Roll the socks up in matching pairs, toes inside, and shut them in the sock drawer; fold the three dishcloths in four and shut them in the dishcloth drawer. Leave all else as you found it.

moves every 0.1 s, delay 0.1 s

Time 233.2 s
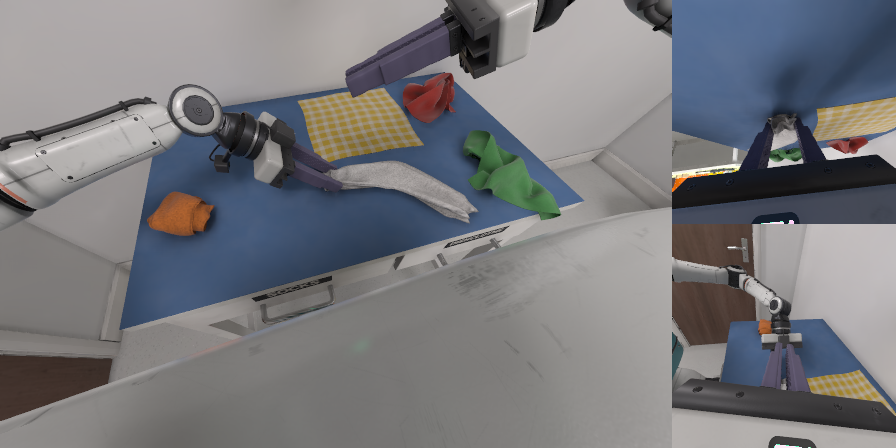C558 R506540325411545502502500600008e626534285 L502592331573566517478500597036e401545265 E481558

L500500500500500500497
hold
L500500501500500500497
hold
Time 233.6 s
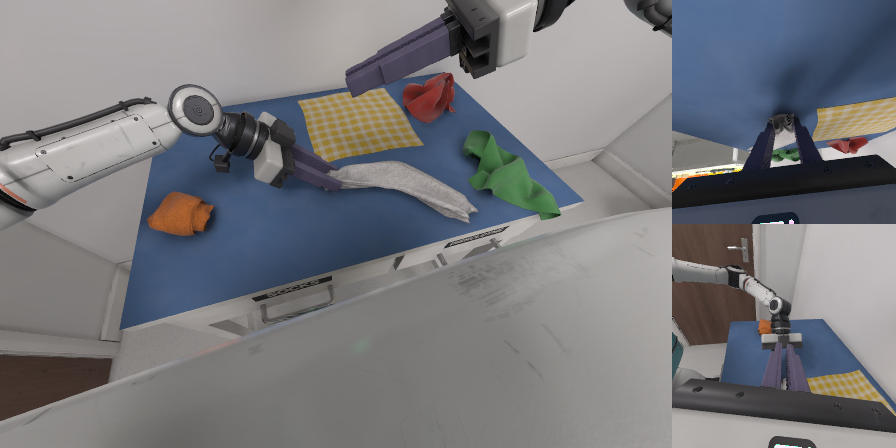C558 R506540325411545502502500600008e626534285 L502592331573566517478500597030e401545265 E481558

L500500500
L500500499500500500497
hold
L499500500500500501497
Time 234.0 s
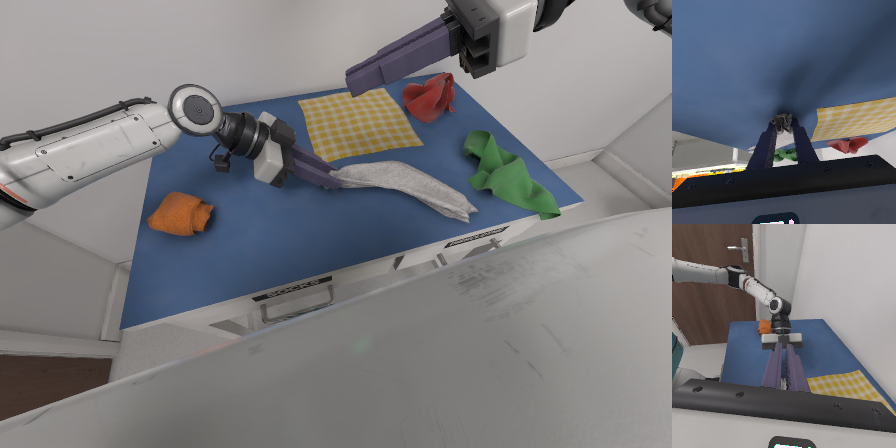C558 R506540325411545502502500600008e626534285 L502592331573566517478500597027e401545265 E481558

hold
L500500500500500500497
hold
hold
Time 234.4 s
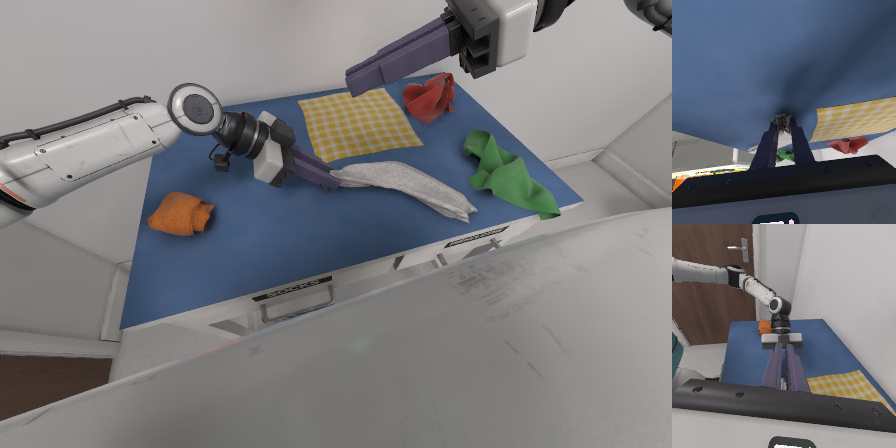C558 R506540325411545502502500600008e626534285 L501592331573567517478500597021e401545265 E481558

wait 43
L500500500500500500497
hold
hold
hold
L500500500500500500497
hold
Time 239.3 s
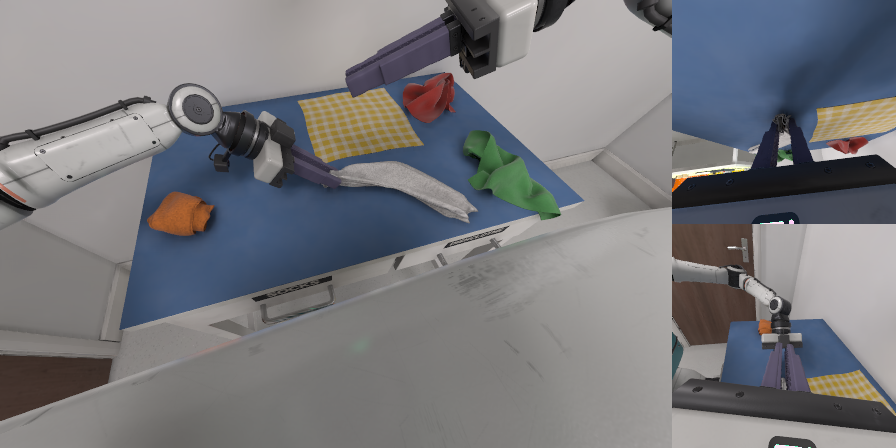C558 R506540325411545502502500600008e626534285 L502592331573567517478500597018e401545265 E481558

L500500501500500500497
hold
L500501500500500500497
hold
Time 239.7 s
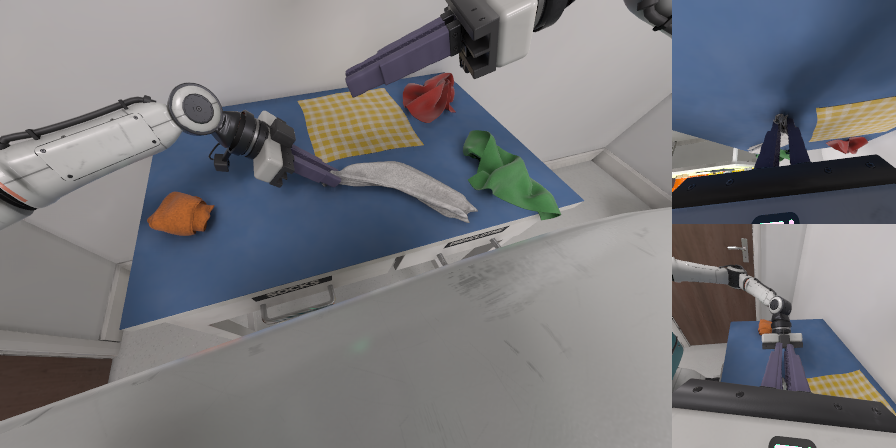C558 R506540325411545502502500600008e626534285 L502592331573567517478500597013e401545265 E481558

hold
L500500500500500500497
hold
hold
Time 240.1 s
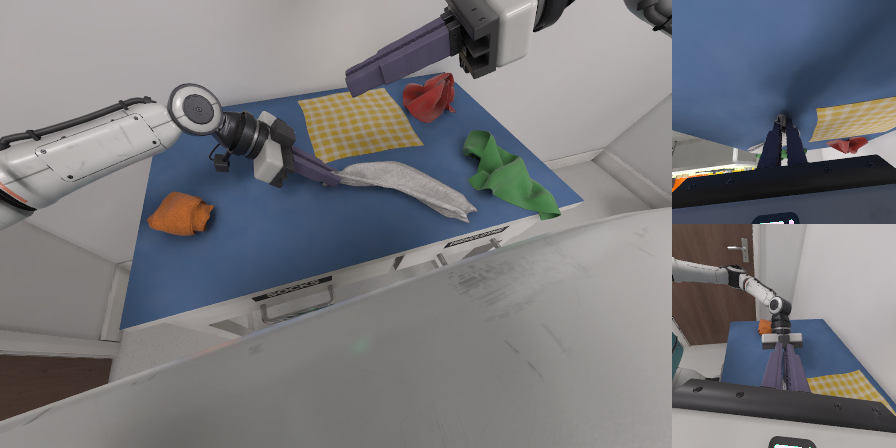C558 R506540325411545502502500600008e626534285 L502592331573566517478500597009e401545265 E481558

hold
L498496498500499501500
L496490497
L494486496500498501500
L495484495500498501497
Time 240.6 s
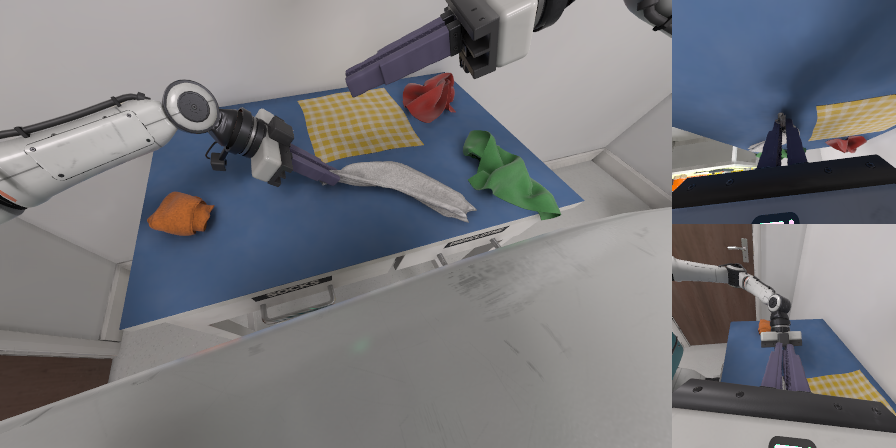C558 R506540325411545502502500600008e626534285 L501590330572567517477500597008e400543265 E481558

L494482495500498501500
L493481494499498501500e492483495
L492480494499498501500
L492480494499497501500
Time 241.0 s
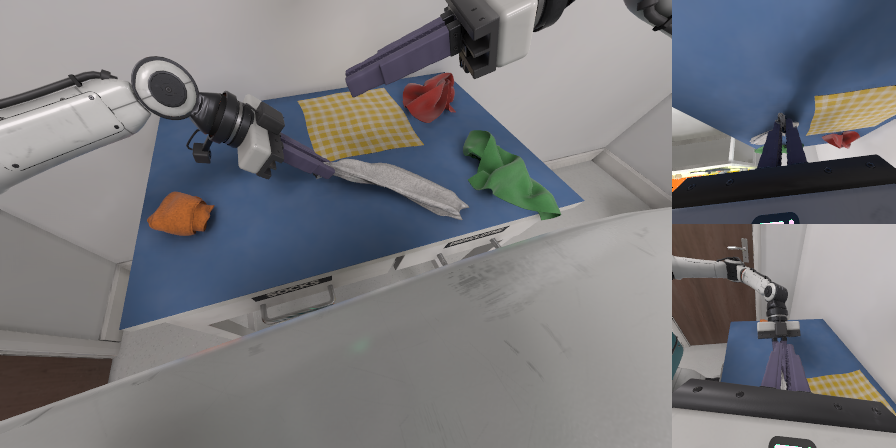C558 R506540325411545502502500600008e626534285 L498582328570568520473500596007e396537263 E481558

L491479495499496501500
L489478495500494501500
L488477494500492501500
L487475494500491500500
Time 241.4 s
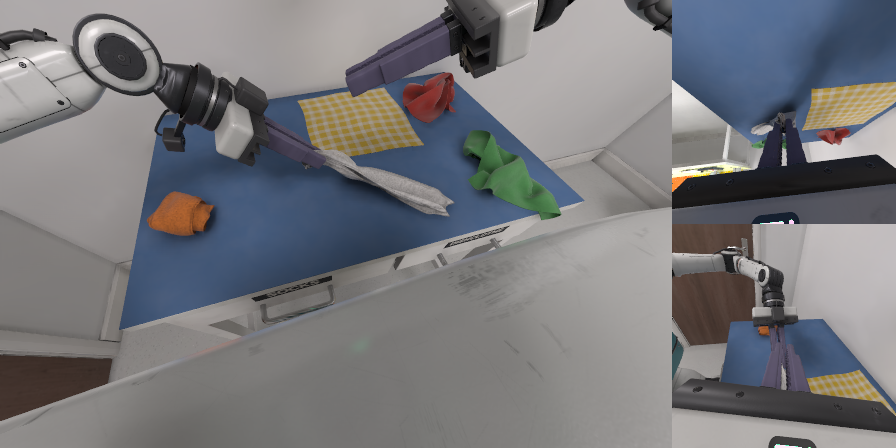C558 R506540325411545502502500600008e626534285 L494573325568570524467500594007e392530259 E481558

L486474494499490500500e489478485
L486473493499489501500
L486473493499488501500
R500500500500500500514 L485473493499487501500
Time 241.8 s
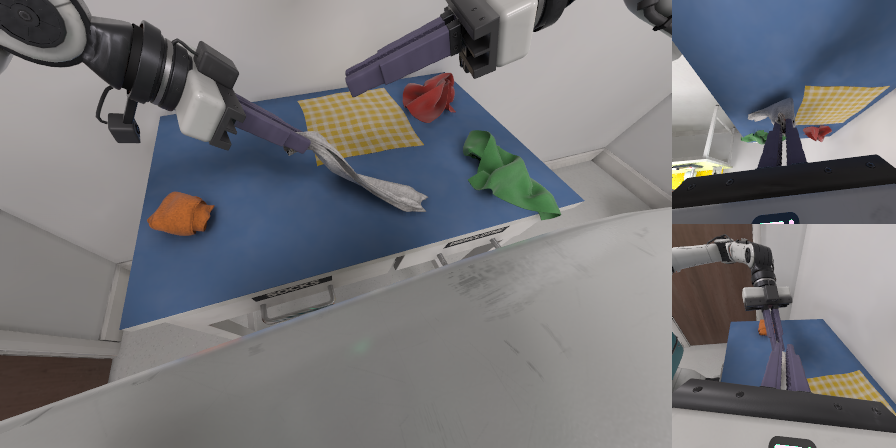C558 R506540325411545502502500600008e626534285 L487561322563570534452500588007e387521252 E481558

L484472494500486501500
R500500500500500500528 L485473494500486501500
L487474495499487501500
R500500500500500499516 L487474496499488500500e500478487
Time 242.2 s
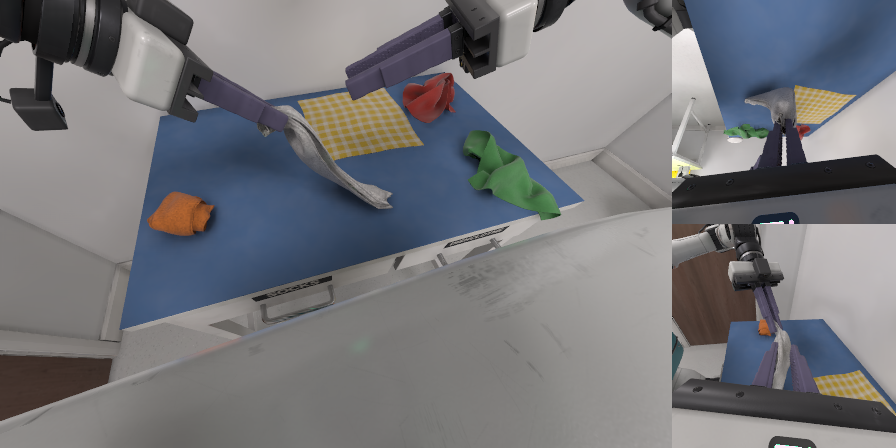C558 R506540325411545502502500600033e626534285 L481549319553571546435500576007e384512245 E481558

L488473497500488500500
R500500500500500500514 L488474496500487500500
L488473497500487500500
R500500500500500500514 L488471498500487500500
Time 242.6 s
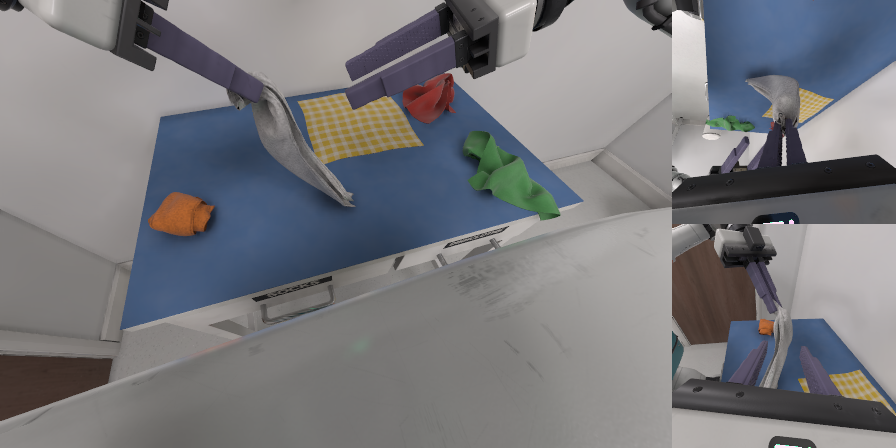C558 R506541325411546501502500600063e626534285 L475537318543571555421500562007e385503239 E481558

L488471499500486500500
R500500500500500500514 L488472499500485500500
L488471499501485500500e510478491
L489471500501486500500e511478491
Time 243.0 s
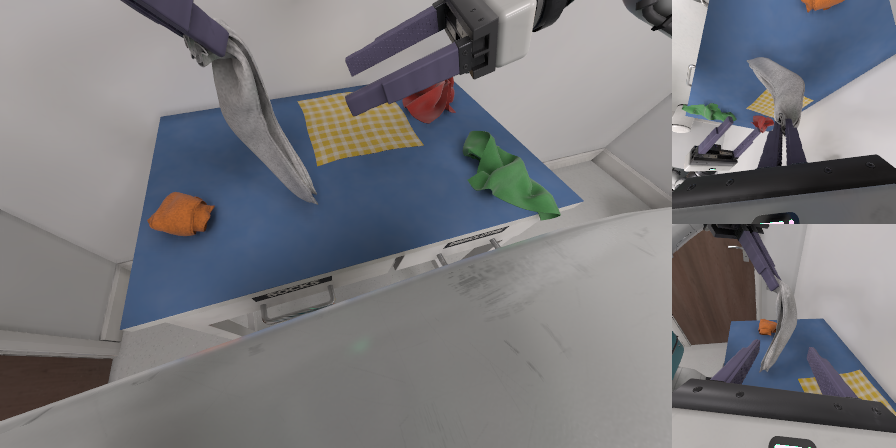C558 R506541325411546501502500600092e626534285 L470525317531571563410500544007e387495236 E481558

L489473500500486500500
L489475500500486500500
L490476500500487500500
L491477500500488500500
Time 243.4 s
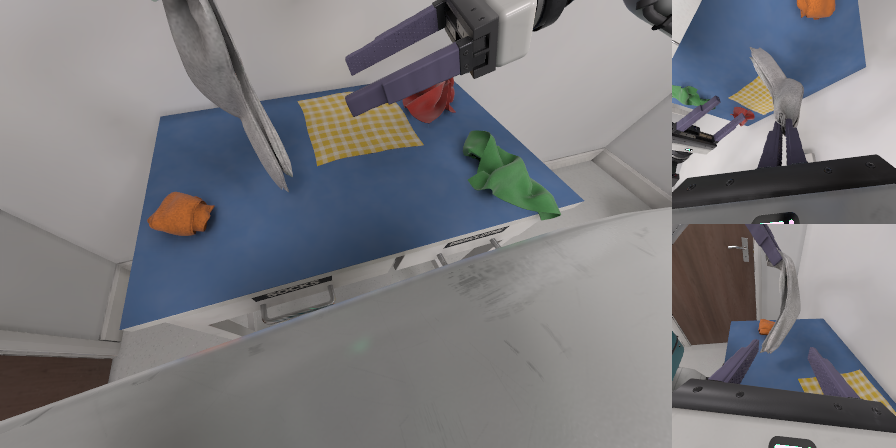C558 R506541325411546501502500600091e626534285 L465512317517571569403500523007e392486233 E481558

L492480500500490500500
L492482500501491501500
L493486501501492501500
L495489501500494500500
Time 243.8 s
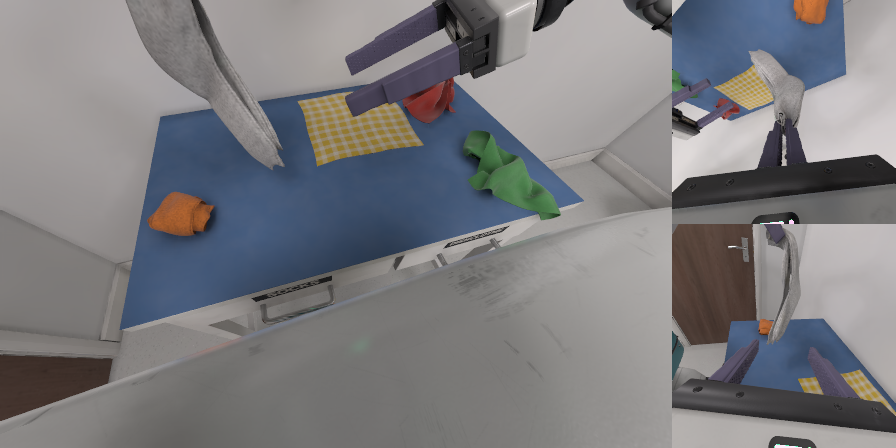C558 R506541325411546501502500600091e626534285 L461503316505571570400500508007e397480232 E481558

L498494500500496500500
hold
hold
hold
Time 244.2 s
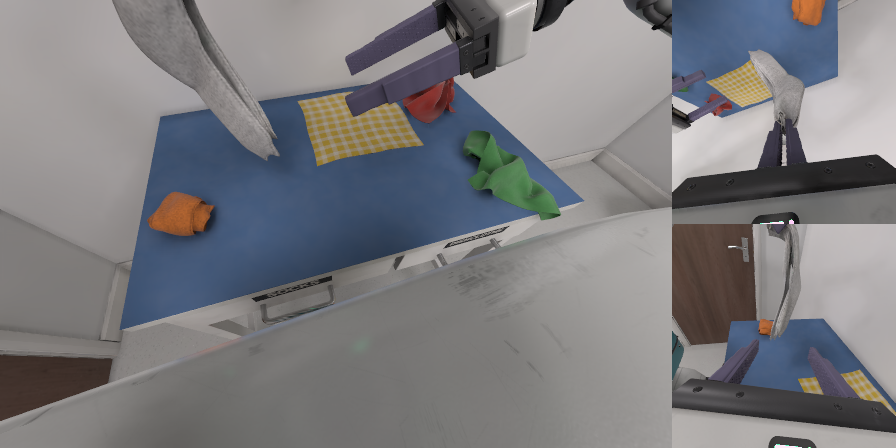C558 R506540325411546501502500600091e626534285 L460500316501571571400500501007e399478232 E481558

hold
hold
hold
hold
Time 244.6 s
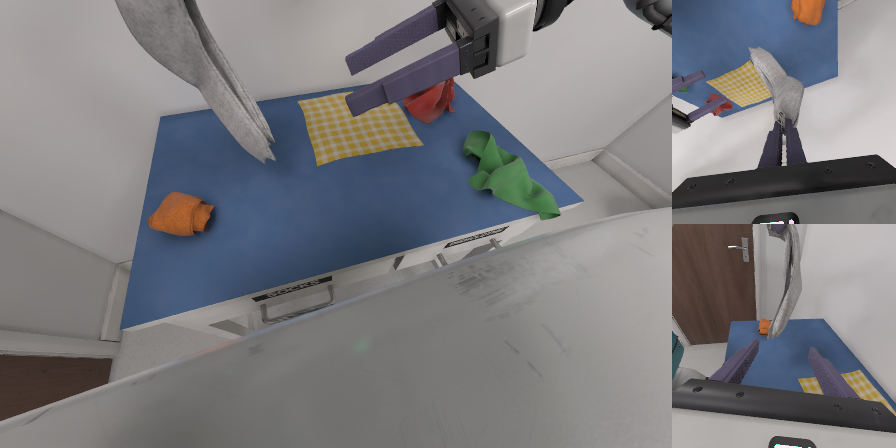C558 R506541325411546501502500600091e626534285 L460500316501571571400500501007e399478232 E481558

hold
hold
hold
hold
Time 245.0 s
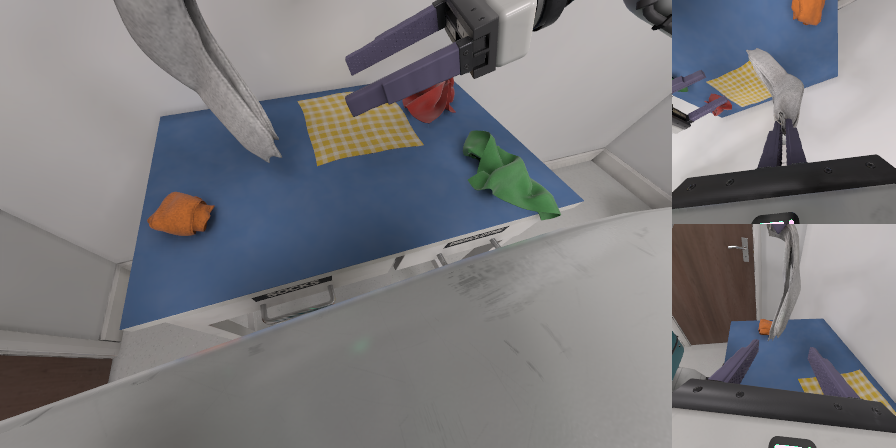C558 R506541325411546501502500600091e626534285 L460500316501571571400500502007e399478232 E481558

hold
hold
hold
hold
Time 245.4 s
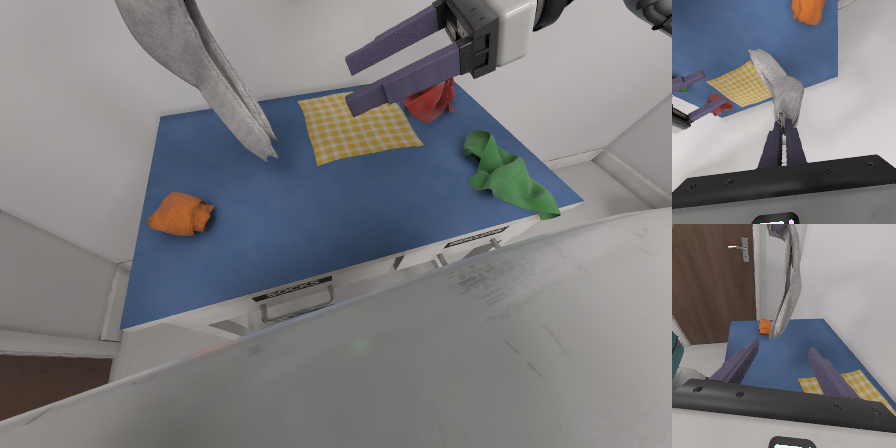C558 R506541325411546501502500600091e626534285 L460500316501571571400500502007e399478232 E481558

hold
hold
hold
hold
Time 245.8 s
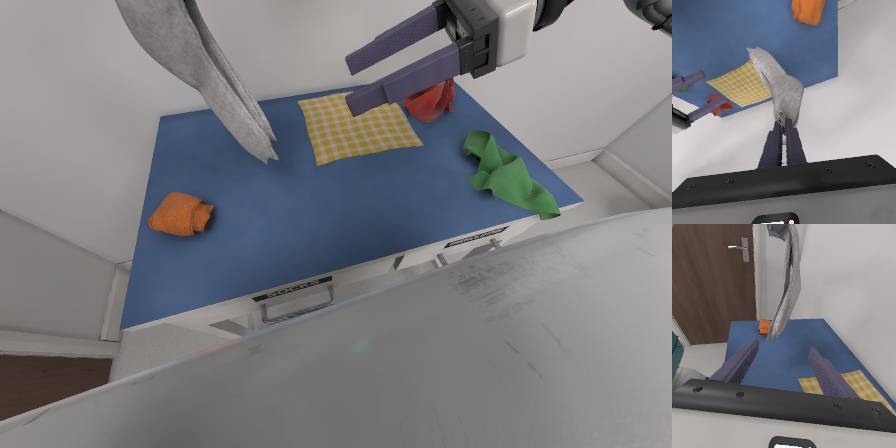C558 R506541325411546501502500600091e626534285 L460500316501571571400500502007e399478232 E481558

hold
hold
hold
hold
R497501500 L499500500500497500500
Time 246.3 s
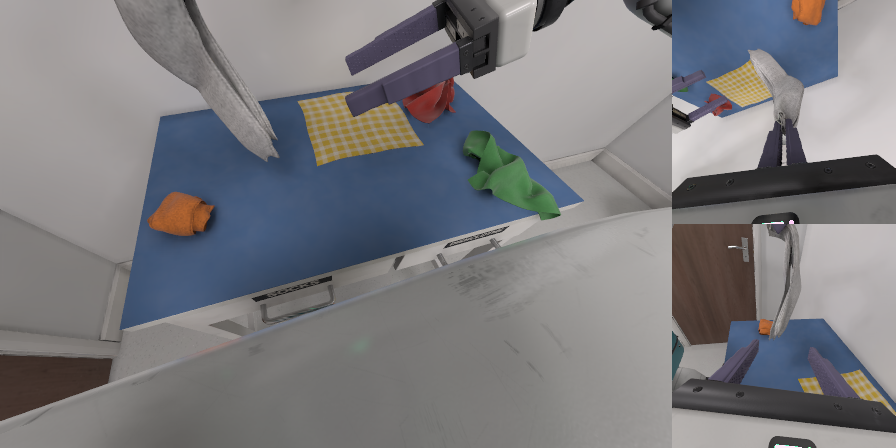C558 R506541325411546501502500600091e626534285 L460500316501571571400500502007e399478232 E481558

R492503500 L499501501500494500500e507494498
R489505500 L500501501499492500500
R488505500 L499501500499491500500
R487506500 L499502500499490500500
